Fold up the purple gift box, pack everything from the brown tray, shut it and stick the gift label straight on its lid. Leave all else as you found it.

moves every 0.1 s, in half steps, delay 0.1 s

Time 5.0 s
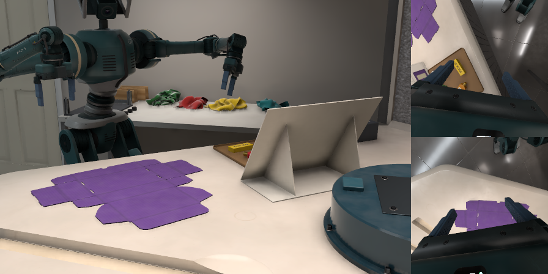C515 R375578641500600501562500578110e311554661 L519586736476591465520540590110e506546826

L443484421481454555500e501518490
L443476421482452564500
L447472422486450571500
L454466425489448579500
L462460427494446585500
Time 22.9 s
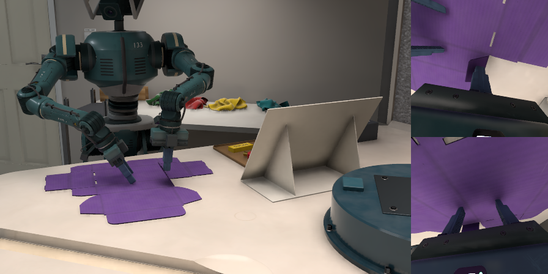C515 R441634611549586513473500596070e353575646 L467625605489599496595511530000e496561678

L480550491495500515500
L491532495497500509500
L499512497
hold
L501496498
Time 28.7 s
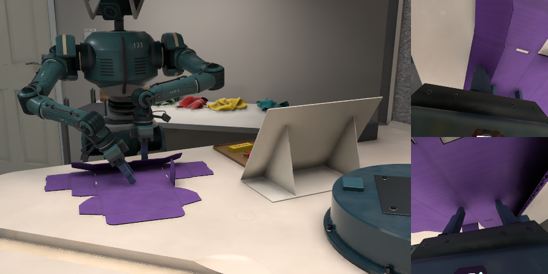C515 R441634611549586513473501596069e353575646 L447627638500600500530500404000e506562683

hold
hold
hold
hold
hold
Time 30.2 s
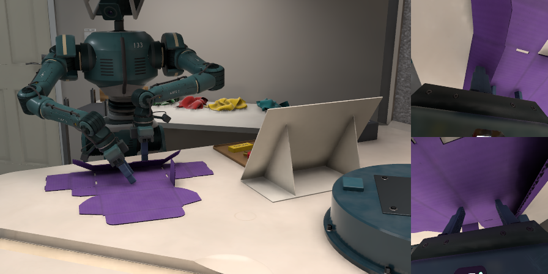C515 R441634611549586513473501596069e353575646 L447628637500600500530500405000e506562683

hold
hold
hold
hold
hold
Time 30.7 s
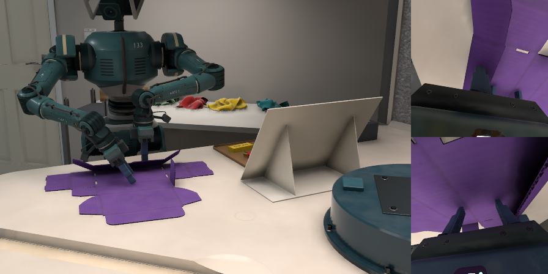C515 R441634611549586513473501596069e353575646 L447628637500600500530500405000e506562683

hold
hold
hold
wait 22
L504508499
L499490515
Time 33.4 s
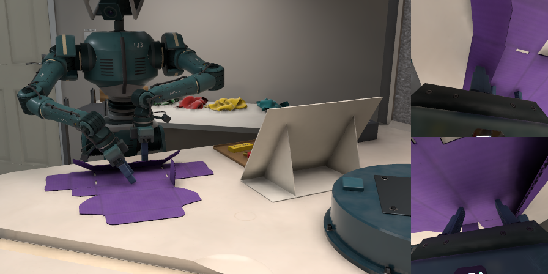C515 R441634611549586513473501596069e353575646 L447628637500600500530500405000e506562683

L493470533
L486468552
L484478562500500500500
L500500566494500498500
L522520565489500496500
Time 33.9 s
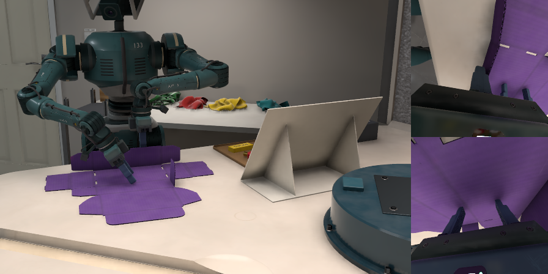C515 R441634611549586513473501596069e353575646 L444622649500600498530498405000e510560685

L541532559487500495500e547502536
L551536548487500495500
L558540539487500495500
L558538533489500496500
L536524519492500497500
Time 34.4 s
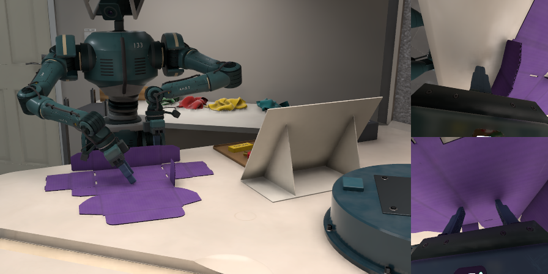C515 R441634611549586513473501596069e353575646 L457631664504599485530485406000e523562695

hold
L501502498
L501502498
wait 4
L501502496
L502502494
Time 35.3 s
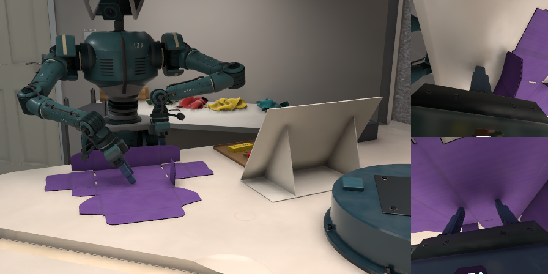C515 R441634611549586513473501596069e353575646 L459633665505598483530482406000e526563699

L501502496
hold
hold
L523502483500500500530
L544502465500502500500
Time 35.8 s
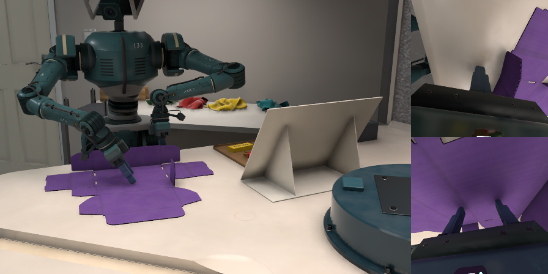C515 R441634611549586513473501596069e353575646 L460633664505598483529482406000e526563699

L553500457
L551500457500504500540
L536496453500502500538
L515492452502500501500
L493492459508500503500
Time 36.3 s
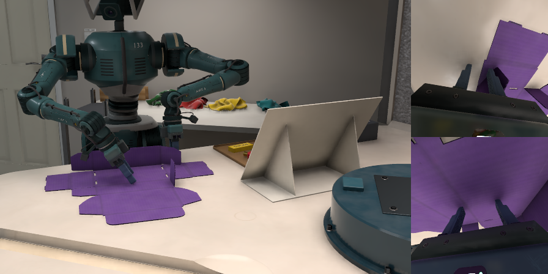C515 R441634611549586513473501596069e353575646 L472633653505598483528483406040e530560703

L479494469513500505500
L469496481515500505500
L464498487515500505500e466498465
L463502489514500503500
L463502491511500504464
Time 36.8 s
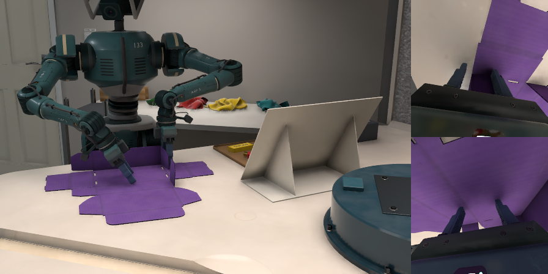C515 R441634611549586513473501596069e353575646 L465631647501600496528496404056e523560695

L456502493
L453502494502500501460
L455506495502500501460
L463508496500500500500
L477504498
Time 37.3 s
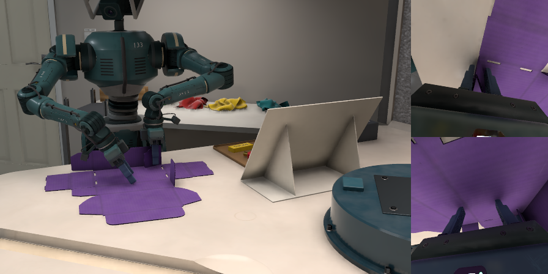C515 R441634611549586513473501596069e353575646 L453632645500600500529500404019e515562688

hold
hold
L498500495500502500521
L498490495
L499474496
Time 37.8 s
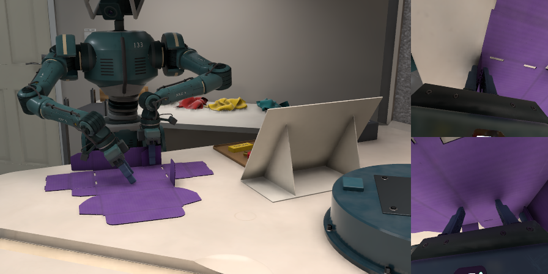C515 R441634611549586513473501596069e353575646 L451632645500600500528500404017e513562687

L504452495
R497516503 L504434495e507462498
R497498503 L502426494e507456498
R493478502501504504460 L499430491499500502540
R472464490505526510460 L485456471499500504540
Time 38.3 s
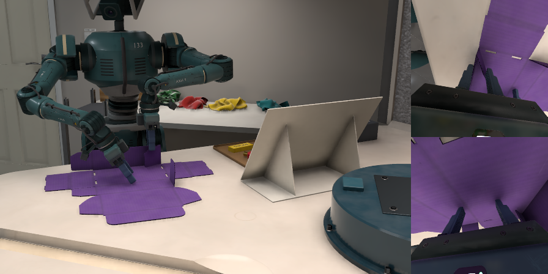C515 R441633611548586513473500596070e353575646 L452616644500600500528500404030e514555687

R446462479509548516460 L470486447500500506540
R432472470510558519460 L461500436499500508537
R432480465512558519460 L463504436497500509500
R432490464512558519460e476468496 L468514440497500509500
R432498459512558519467e484474497 L472528448497500509500
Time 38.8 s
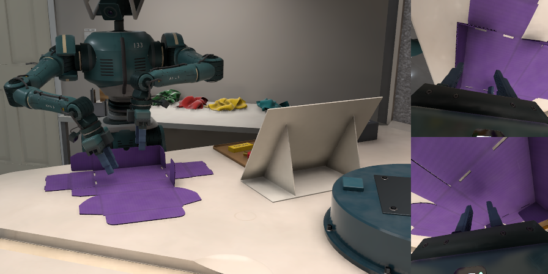C515 R426625604538593501520491597028e343568646 L443613630493600498528500404074e505554681

R433504455512558519500 L482550468495500509500
R436510454512560521500 L492568487495500509500
R437510457512560521500 L499576497497500509500
R437510457512558521500 L500572500497498508500
R435512456512558519500 L500564500e499530508
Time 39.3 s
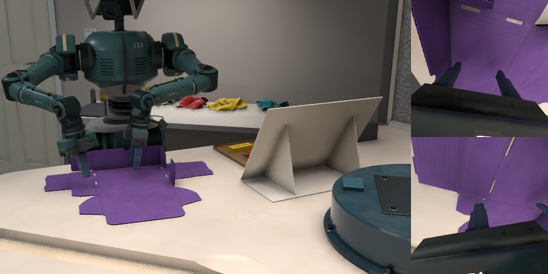C515 R407627592518598495571490570000e342564645 L440628624485599496528500404080e500563680

R437514457510558519500 L501550498497500501500e495518502
R443528463509552518500 L500528500
R520496515496480494500 L500504500502500501500
hold
R519486513
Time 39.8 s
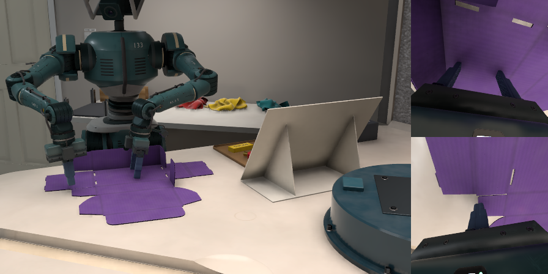C515 R401628588510599497584493554000e345563644 L440633623484599496528500404080e500566681

L500502500
hold
hold
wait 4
R486502491503510503500 L500506500
R471506481506522508500 L500510500
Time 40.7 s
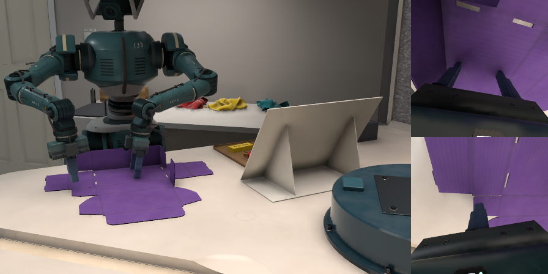C515 R401628588511599496583493555000e344563644 L440633624484599496528500404080e500566681

R466510475506526508500 L500516500500500500500
R470516477506526508500 L500520500
R476526483506524508500
R485536488504522508500
R492536493502512505500
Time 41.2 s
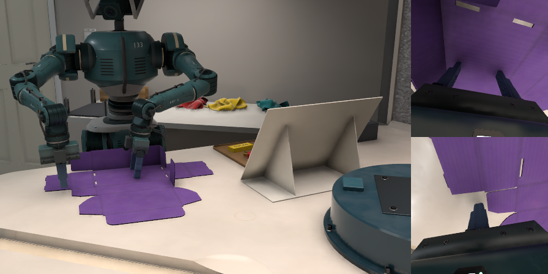C515 R394631583503600500594497535000e349564643 L440634624484599495528500404079e499567681

R497532497501504503500
R501518498
R501514498
hold
hold
hold
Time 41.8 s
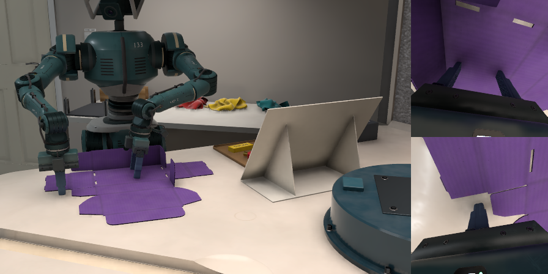C515 R393636582500600500596500529000e352566644 L440634624484599495528500404079e499567681

R513508500
R526504505
R535504508501500498500
R527502507
R518500504
R512494502
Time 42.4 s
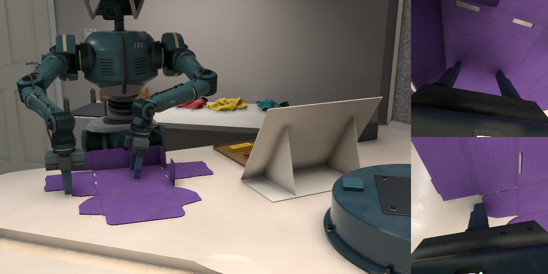C515 R397636583500600500596500528000e354566643 L440634624484599495528500404079e499567681

R514486503
R516480503e497482497
R520474505
R521470505
R523466506
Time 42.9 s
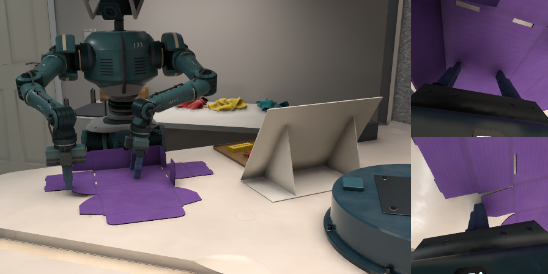C515 R398630584499600500596501528000e354562643 L440634624484599495529500404079e499567681

R527466507
R531470509
R535476510
R538488511
R544504513
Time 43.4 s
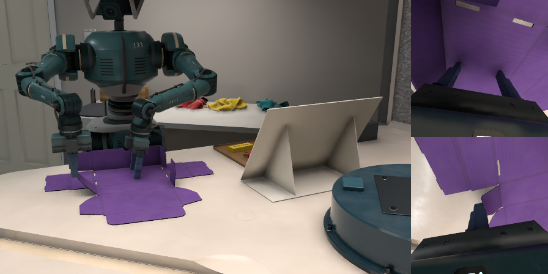C515 R403622585500600500596501528000e355559642 L440634624484599495529500404079e499567681

R547514512
R544510509
R545510511503500492500
R549514513505500485500
R547524510504500482500
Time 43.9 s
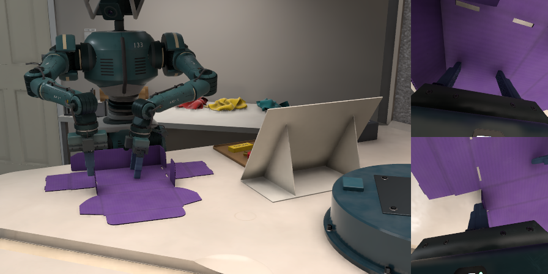C515 R415623589502600501596498529000e362561642 L440634624484599495529500404079e499567681

R544536509504500482500
R533546507506500483500
R522548504506500483500
R510532501
R503514499501500496500
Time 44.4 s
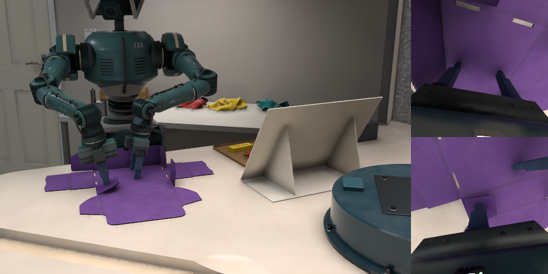C515 R425632592519598506594481528000e365567644 L440634624484599495529500404079e499567681

hold
R499500497500500500500
R495482496496500505500e487482495
R489458494492500510540
R488448492490502511540
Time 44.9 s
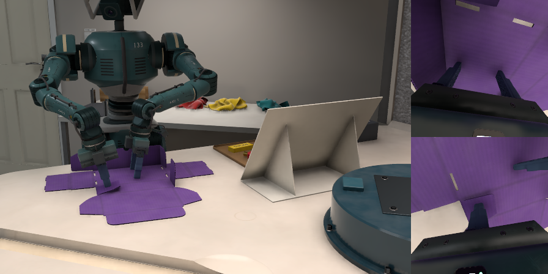C515 R425632592519598505594480528000e364567644 L440634624484599495529500404079e499567681

R488448492490502511540
R482450491490500511540
R472454488490500511534
R463466485492500512500
R458478481492500512500
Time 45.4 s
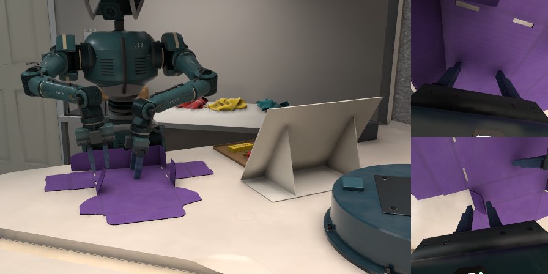C515 R420618590509599494596493529034e358559642 L440634624484599495529500404079e499567681

R471490486
hold
hold
hold
hold
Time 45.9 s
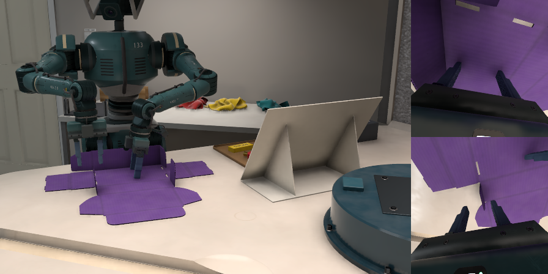C515 R414614587504599490596499529050e355557642 L440634624484599495529500404079e499567681

hold
hold
R501504498
R501506496
hold
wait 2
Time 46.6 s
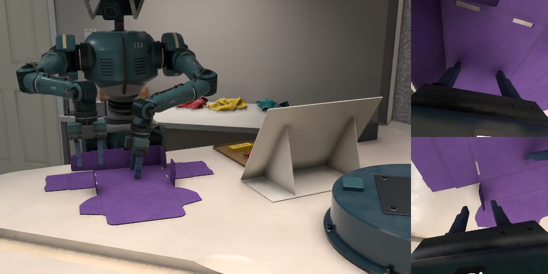C515 R414615587504599491596499529050e356557642 L440634624484599495529500404079e499567681

R505534498500500500490
R510562495500498500472e516522503
R510560497
R507538498
R506518500
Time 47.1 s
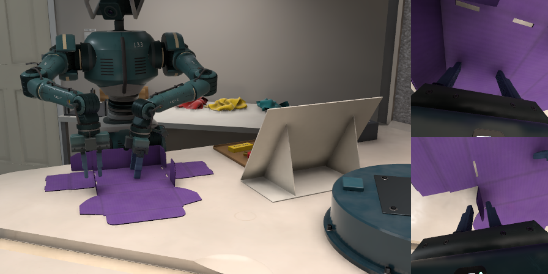C515 R416625587504599491595499530022e359561642 L440634624484599495529500404079e499567681

R503506499
hold
R499502497500500500478
hold
hold
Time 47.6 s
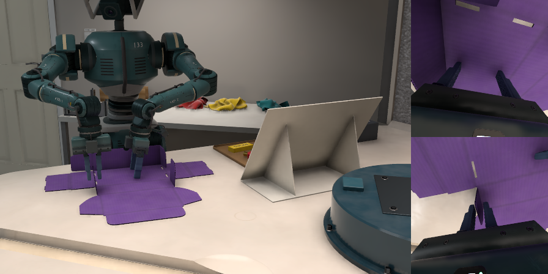C515 R416626587504599490595499530014e359562642 L440634624484599495529500404079e499567681

hold
hold
hold
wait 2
R495494513496500501505
R491488533492500499500
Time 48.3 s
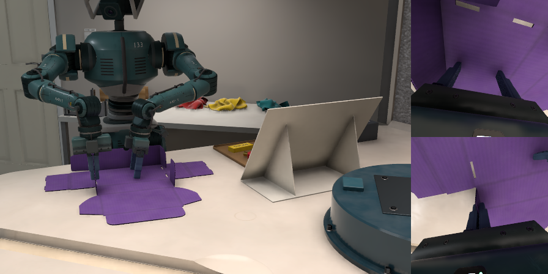C515 R417626588504599490595499530002e356562642 L440634624484599495528500404080e499567681

R487488550492498499500
R486496557494498498500
R490510560492496497500
R490522560492496497505e449504512
R488540557496496499500
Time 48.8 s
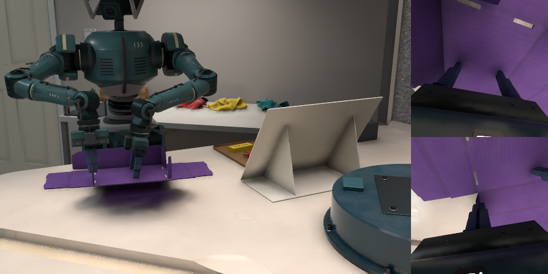C515 R413624597506597477596500528003e343562644 L439634624484599495528500404079e499567681

R489552549498496499500
R492558540498496499500
R495560528500496500500
R498556518
R499552510
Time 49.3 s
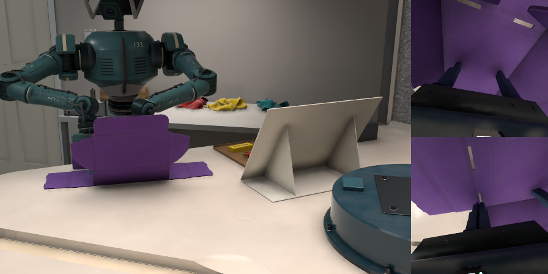C515 R410630607510594468596500529003e335564647 L439634624483598495528500404079e499567681

R502532501
hold
R503520499502498501505
hold
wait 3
L505498498
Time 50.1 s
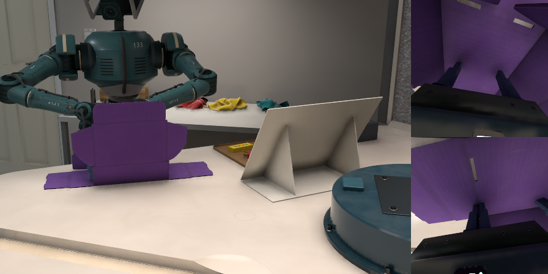C515 R410634609509595470596500530002e335566647 L439634624483598495528500404079e499567681

L505474498501498498460
L507434498500496500460
L510412501502490501461
L513424498502468501500
L516448497503446499500e516462502
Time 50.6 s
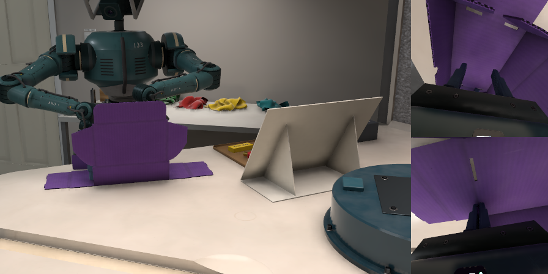C515 R410634609510595470595500530002e335566647 L441619624484599494535500406052e502561681

L525462496503436497500e516470503
L534470495504434499500e517482506
L541482493504434499500e518490509
L547492493504434499500e518492509
L549498492503432499500e521494512
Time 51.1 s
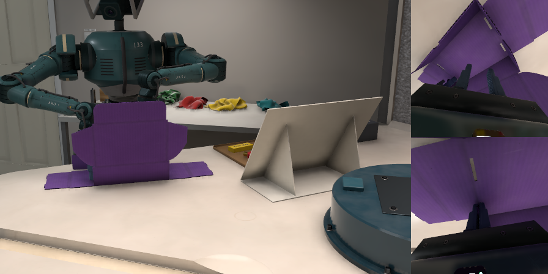C515 R410634609510595470595500530002e335566647 L450610624491599489582501443036e508555683

L549500492503432497500e518492510
L549500492505434498500
L549502492504434499500
L549508492503436499500
L545514492503444499500
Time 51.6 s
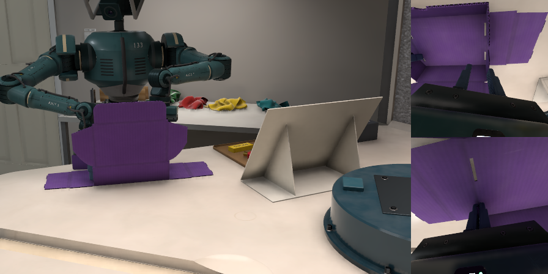C515 R410634609510595470595500530002e335566647 L465610622500599489600501509036e513553686

L529512495503466499500
hold
hold
L499502497500500500500
hold
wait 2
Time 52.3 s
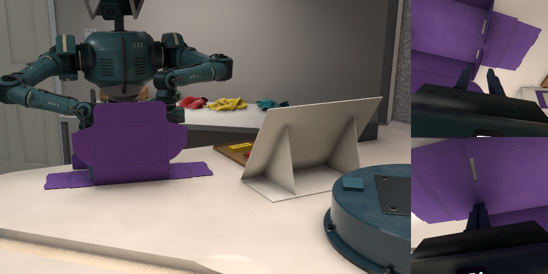C515 R410634609510595470595500530002e335566647 L468611621503599490597500524036e514554686

R500520500502500501490 L500528494500500500486
L499552491500500500464
L499552491
L500538494e494510498
L501520496
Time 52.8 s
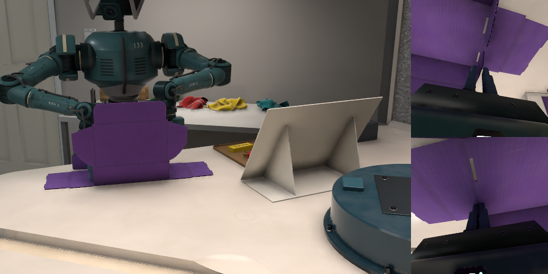C515 R410634609510595470596500530002e335566647 L468620620502599489597500524009e512558686

R500520500502498501514 L501508496
R500520500504498501507
hold
hold
L505508498498498499500
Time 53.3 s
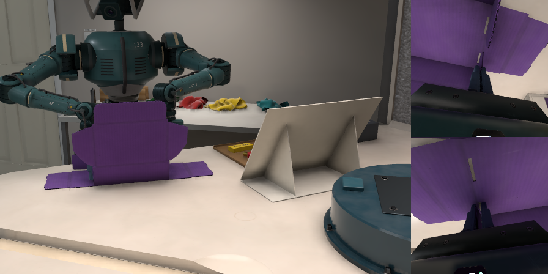C515 R411634609510595471595499531010e335566647 L467621620502599489597500523002e512558686

L505512504489496496500
L504516508475496493500
L503518510471498492500
L504518508473498493500
L505514504484498497500
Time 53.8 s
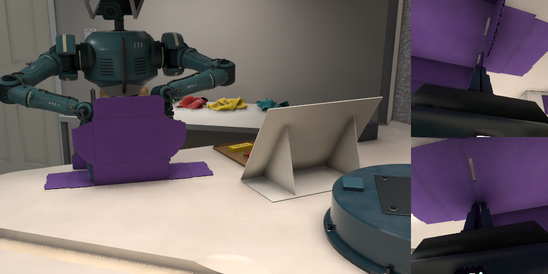C515 R411634609510595471595499531009e335566647 L467623622507596472597500523002e516559689

R494520498501502503491
hold
R496520499502500501500
hold
hold
hold
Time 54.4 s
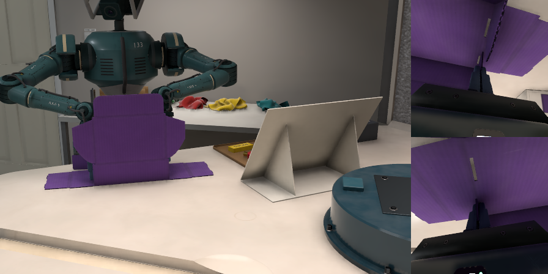C515 R411634608509595470595500530002e335566647 L467623623508594467597500523002e518560691

hold
hold
L505506498
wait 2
L503504499502498501514
L501494503
L499462515
L505434523502498501489
L538450526506498502500e535470527
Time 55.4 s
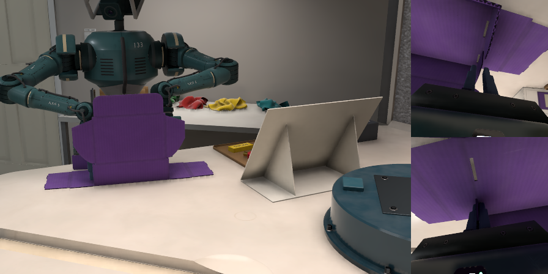C515 R411634608509595470595500530002e335566647 L467617625508594467597500524015e519558691

L571482521509500503500e545482541
L589506518516500503500e544492545
L591514517521500505500e535498540
L589522518523500506500e527502533
L586530520523500506500e522506529
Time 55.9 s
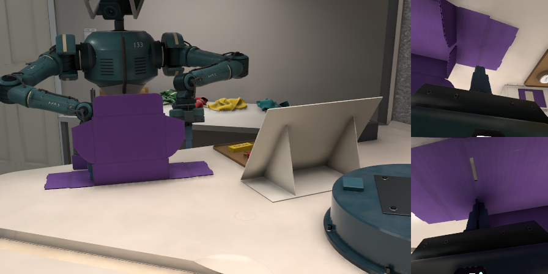C515 R411634608510595470595500530002e335566647 L487615631505598480597500524000e529554701

L580542520523500506500e515510522
L573554521521500505500
L559568519516500502500
L542574513512500502500
L521560505
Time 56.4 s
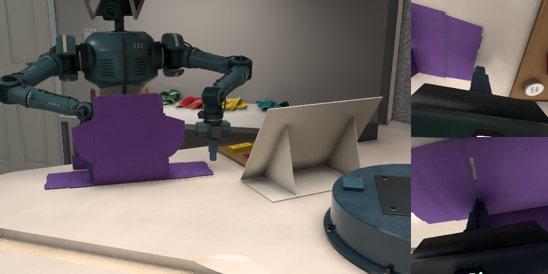C515 R411634608509595470595500530002e335567647 L506629637500600498597500524000e533558707

L506540500
L501520498
hold
hold
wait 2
L491506497501500498500
